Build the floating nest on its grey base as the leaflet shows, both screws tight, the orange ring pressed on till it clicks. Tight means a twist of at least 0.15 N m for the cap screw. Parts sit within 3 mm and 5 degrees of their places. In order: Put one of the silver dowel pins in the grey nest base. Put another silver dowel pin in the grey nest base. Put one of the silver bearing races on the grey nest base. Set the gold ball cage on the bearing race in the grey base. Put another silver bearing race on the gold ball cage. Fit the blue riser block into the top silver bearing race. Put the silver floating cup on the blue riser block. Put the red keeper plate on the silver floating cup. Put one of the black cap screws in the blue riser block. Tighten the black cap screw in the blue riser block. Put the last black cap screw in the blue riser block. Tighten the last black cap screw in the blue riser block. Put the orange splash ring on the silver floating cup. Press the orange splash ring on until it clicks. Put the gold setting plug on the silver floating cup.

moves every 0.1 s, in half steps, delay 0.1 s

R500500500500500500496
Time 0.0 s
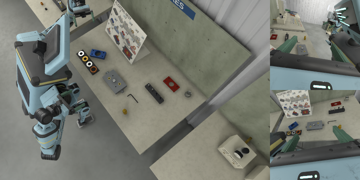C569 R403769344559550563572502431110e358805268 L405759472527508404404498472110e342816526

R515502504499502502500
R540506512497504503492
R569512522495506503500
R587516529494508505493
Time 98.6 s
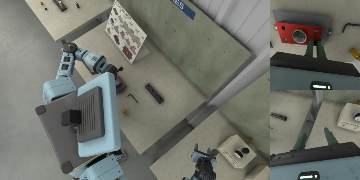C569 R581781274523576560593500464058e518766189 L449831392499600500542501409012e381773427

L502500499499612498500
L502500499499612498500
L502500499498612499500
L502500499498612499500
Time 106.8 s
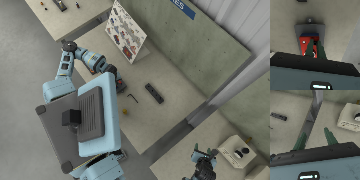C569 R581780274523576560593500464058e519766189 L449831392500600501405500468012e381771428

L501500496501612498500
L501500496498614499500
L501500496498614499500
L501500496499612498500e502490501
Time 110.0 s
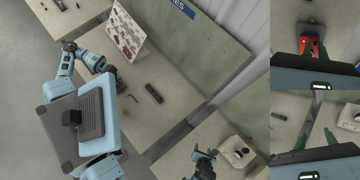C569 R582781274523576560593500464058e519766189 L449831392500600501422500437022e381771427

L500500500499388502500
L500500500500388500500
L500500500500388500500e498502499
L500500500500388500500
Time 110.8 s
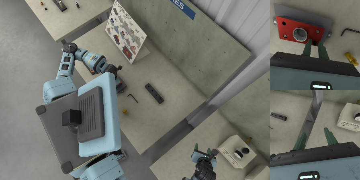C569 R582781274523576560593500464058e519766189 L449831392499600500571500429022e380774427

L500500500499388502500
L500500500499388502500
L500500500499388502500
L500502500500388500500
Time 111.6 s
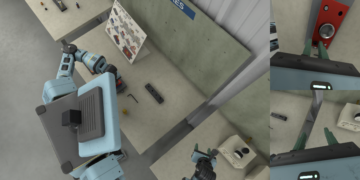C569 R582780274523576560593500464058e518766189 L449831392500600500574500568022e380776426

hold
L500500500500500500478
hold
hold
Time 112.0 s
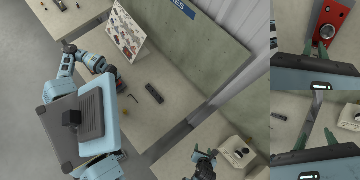C569 R582781274523576560593500464058e518766189 L449831392500600500572500569018e380776426

hold
L500500500500508500500
L500500500500548500500
L500500500500588500500
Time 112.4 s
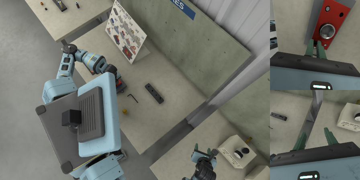C569 R582781274523576560593500464058e519766189 L449831392500600500574500568012e380776426

L500500500500608500500
L500500500501612498500
L502500501501612498500e503488503
L502500501501612498500
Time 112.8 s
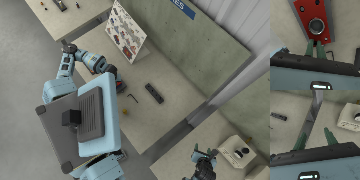C569 R582781274523576560593500464058e519766189 L449831392500600500600500501012e380775426

L502500501501612498500
L502500501501612498500
L502500501499612498500
L502500501499612498500
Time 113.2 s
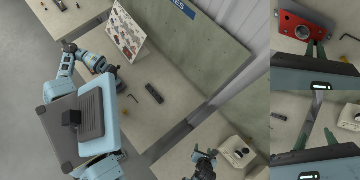C569 R581781274523576560593500464058e518766189 L449831392499600500568501426012e381774427

L502500499499612498500e501488502
L502500499499612498500
L502500499499612498500
L502500499499614498500
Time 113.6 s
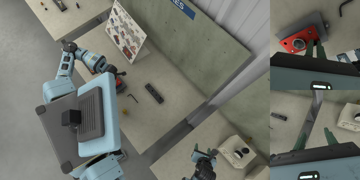C569 R581780274523576560593500464058e518765189 L449831392499600501491501400012e381772427

L502500499499612498500
L503500497499612498500
L503500497499612498500e503488503
L503500497499612498500
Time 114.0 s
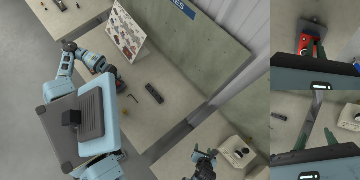C569 R581781274523577560593500464058e518766189 L449831392500600501420500440012e381771427

L503500497499612498500
L503500497501614498500
L501500496501614498500
L501500496499612498500
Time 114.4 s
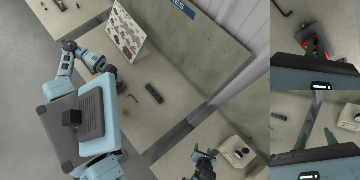C569 R581781274523576560593500464058e519766189 L449831392500600501402500519012e381769428

L501500496498612499500e499490502
L501500496499612498500
L501500496499612498500
L501500496499612498500
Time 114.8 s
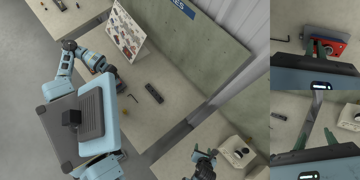C569 R582780274523576560593499464058e518765189 L449831392500600501449499586012e381768428

L501500498499614498500
L501500498499606498500e502490501
L501500498498566499500
L501500498498524499500
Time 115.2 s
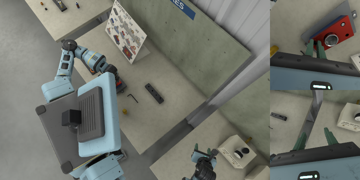C569 R582781274523576560593500464058e519766189 L449831392500600500528500596012e382767428

hold
hold
L501500498500500500510
hold
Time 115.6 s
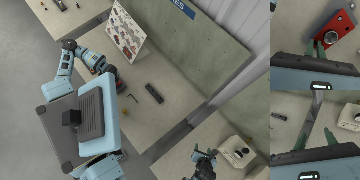C569 R582781274523576560593500464058e519766189 L449831392500600500538500593012e382766428

hold
hold
L499502502498492499500
L500502500500456500500
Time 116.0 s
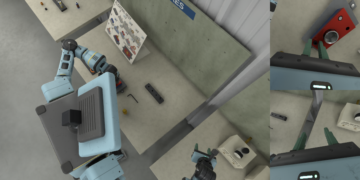C569 R582781274523576560593500464058e519766189 L449831392500600500537500593022e382766428

L498502499499420502500
L498502499499402502500
L498502501499396502500
L498502499499396502500e498502499
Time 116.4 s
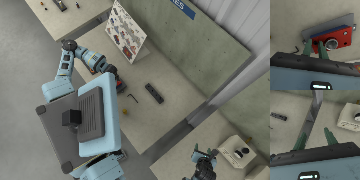C569 R582781274523576560593500464058e518766189 L449831392500600500479500598022e381767428

L498502499500398500500
L500500500500398500500
L500500500499398502500
L500500500499396502500
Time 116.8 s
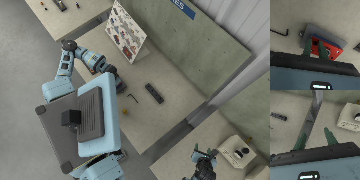C569 R582781274523577560593500464058e518765189 L449831392500600501417500556022e381768428

L500500500500396500500e498502501
L500500500500398500500
L500500500500398500500
L500500500500396500500
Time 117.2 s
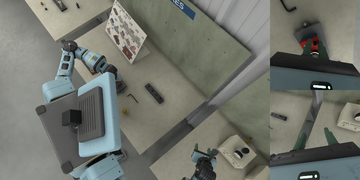C569 R582781274523577560593500464058e519766189 L449831392500600501402500483022e381770428

L500500500500398500500
L500502500499398502500e500502500
L500500500499396502500
L499500502500396500500
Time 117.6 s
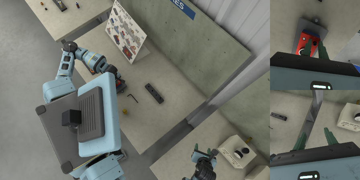C569 R582780274523576560593500464058e518766189 L449831392499600501442500419022e381771427

L500500500500398500500
L500500500500398500500
L500500500499398502500e500502500
L500500500499398502500
